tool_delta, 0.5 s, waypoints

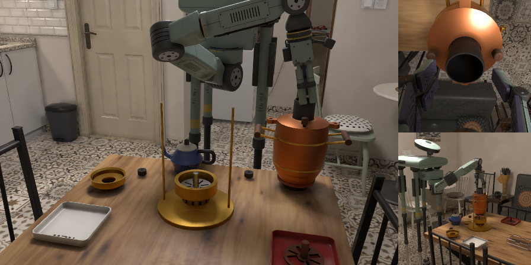R 297 241 943, 22 97 -5, 21 0 98, 78. Base. Camera 522, 0 35 94, 100 -1 0

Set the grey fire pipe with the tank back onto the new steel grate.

R507501527500500500500 B500500500
